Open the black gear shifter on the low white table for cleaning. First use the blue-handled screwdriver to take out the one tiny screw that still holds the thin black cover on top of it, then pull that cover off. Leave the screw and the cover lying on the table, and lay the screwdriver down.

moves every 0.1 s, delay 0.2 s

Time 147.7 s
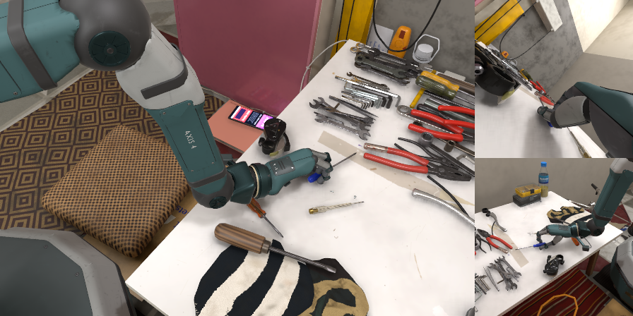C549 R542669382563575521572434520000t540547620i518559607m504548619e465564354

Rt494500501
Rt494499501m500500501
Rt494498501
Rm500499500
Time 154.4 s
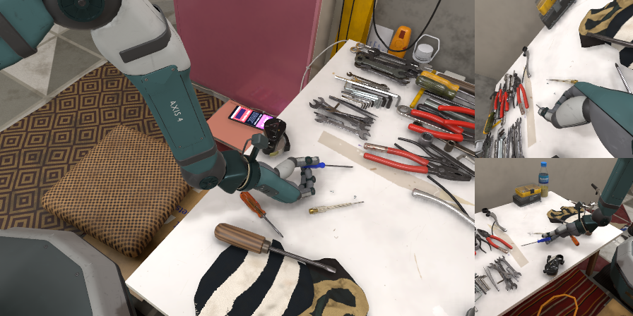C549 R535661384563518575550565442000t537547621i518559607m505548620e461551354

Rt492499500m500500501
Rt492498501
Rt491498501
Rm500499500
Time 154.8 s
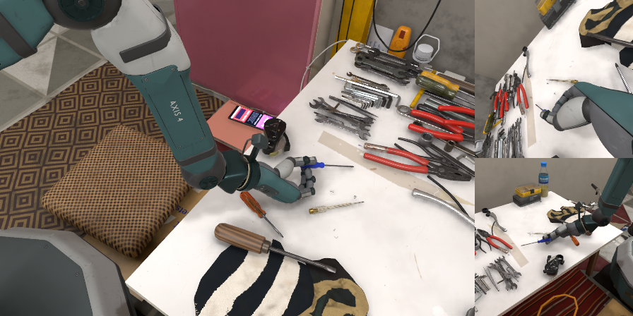C549 R535661384563518575550565442000t530545622i518560607m505548620e461551354

hold
Rt492502500m500498499
hold
hold
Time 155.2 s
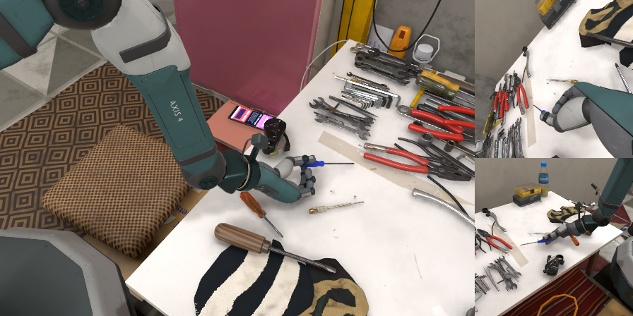C549 R535661384563518575550565442000t528542623i518560607m504548621e461551354

R498485503501501506500
R496472507502503513500
R496468510503504517500
R497474511502504518500
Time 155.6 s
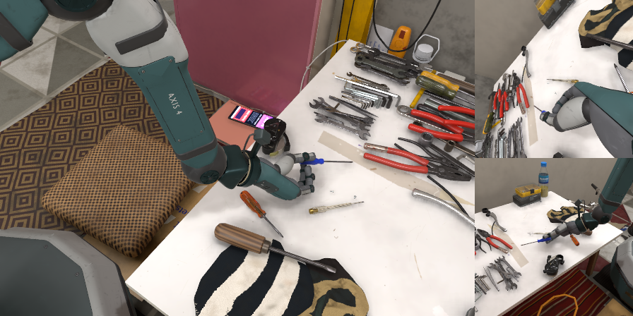C549 R535657385563521575545568443000t528543623i518560607m504548621e460548354

R498476512501505519500
R498477513501505520500
R499479514500506519500
R501480514499506519500
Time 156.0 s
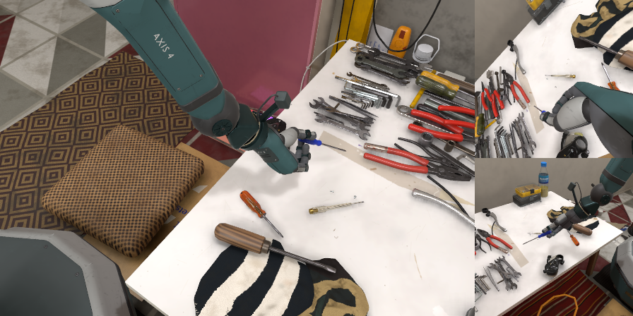C549 R534647389561535571522579443000t528543623i518560607m504548621e452533354

R502481514498507519500
R503482515498507519500
R504484515497508518500
R504486515496508518500
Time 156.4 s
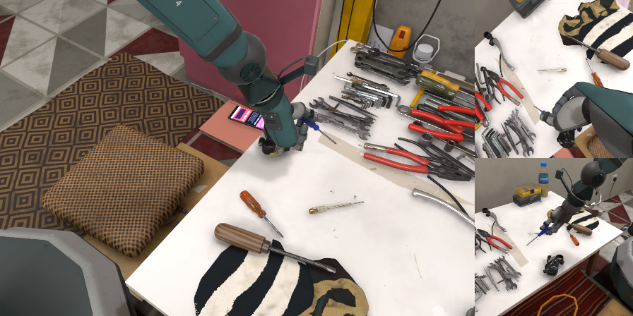C549 R534640394556552565494581441000t528543623i518560607m504548621e447527355

R505488516495508518500
R506490517494508517500
R506492517494508517500
R506493517493508516500
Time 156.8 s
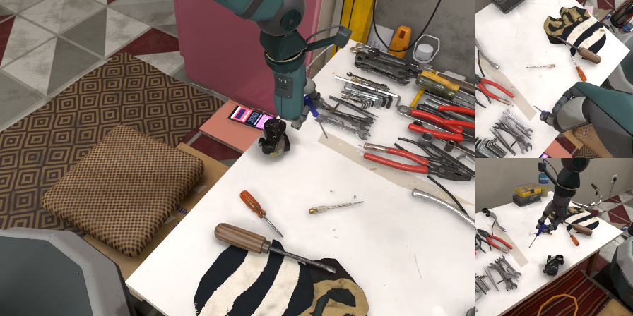C549 R535635399548567557470574440000t528543623i518560607m504548621e448531359

R507495515493507514500
R507497514493506513500
R505498510494505510500
R502500505
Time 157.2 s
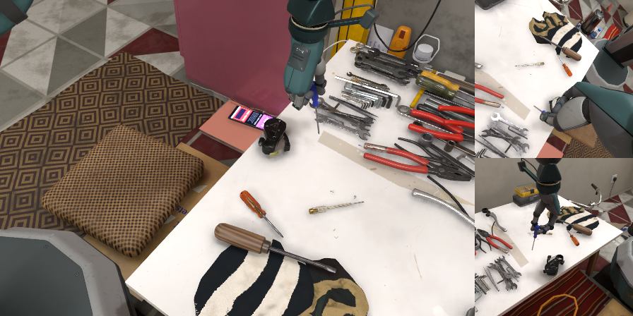C549 R538632406536583544445556438000t528543623i518560607m504548621e455546365

hold
hold
R500501500500500500500
hold
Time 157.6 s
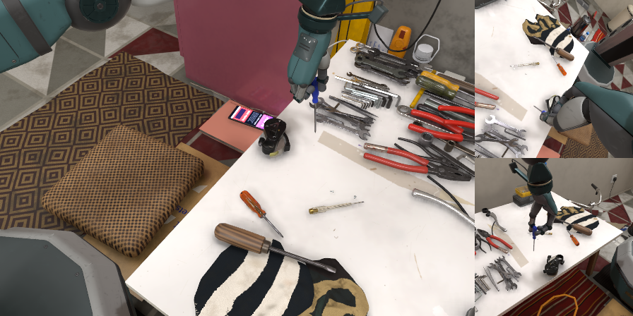C549 R538632408531587539439550438000t528543623i518560607m504548621e458560368

hold
R491500508500499500500
R482500516
R476500520499499500500
R476501519499499501500
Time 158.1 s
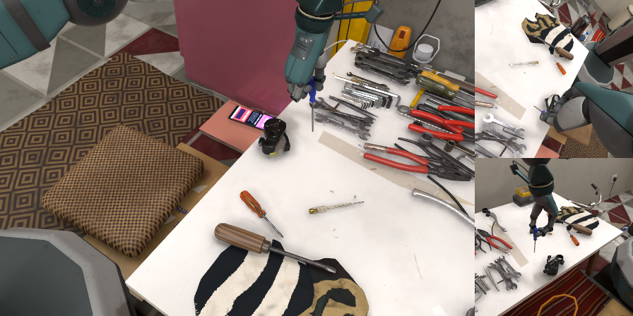C549 R536632410531587539440550438000t528543623i518560607m504548621e458559368

R477501518499498500500
R479501516
R483501512
R488502509
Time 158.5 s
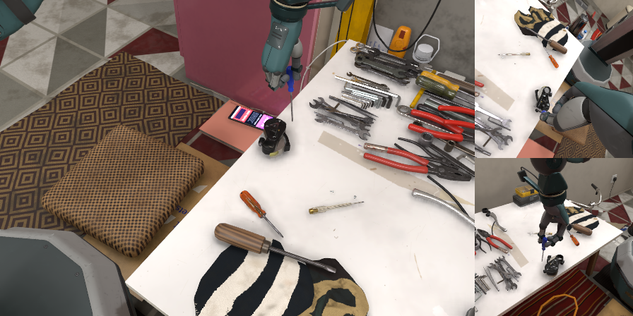C549 R526633419530587539441549436000t528543623i518560607m504548621e452551373

R491503506
R493504505
hold
hold
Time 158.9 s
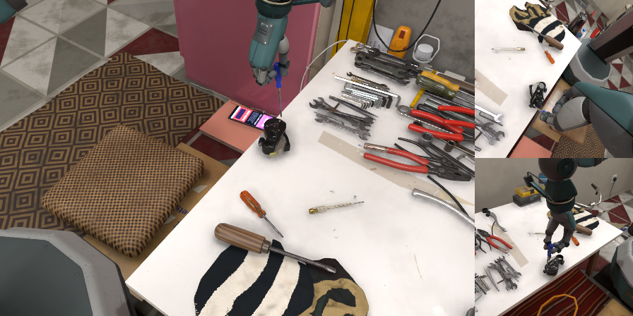C549 R521634422530587539441549436000t528543623i518560607m504548621e450548375

hold
R500502499
R499503499
R499504499
R500503500
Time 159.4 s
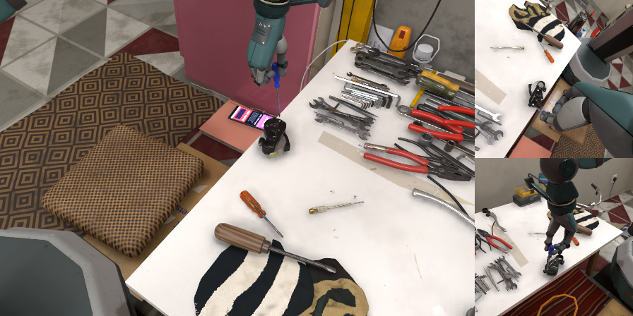C549 R521634423530587539441549436000t528543623i518560607m504548621e449548375

R500502500
hold
hold
hold
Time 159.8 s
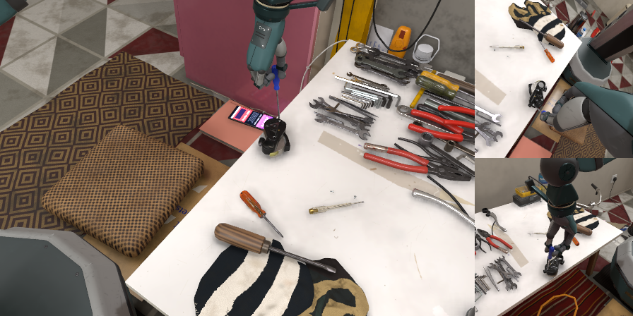C549 R520636422530587539441549436000t528543623i518560607m504548621e449548375

R501500499
R501500498
R501500498
hold
hold
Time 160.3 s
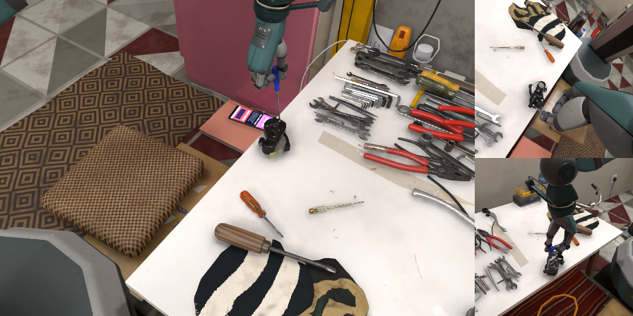C549 R521636422530587539441549436000t528543623i518560607m504548621e449548375

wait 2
R501500499500494502500
R503499498500488504500
R504499497500485504500
R503499497501485504500
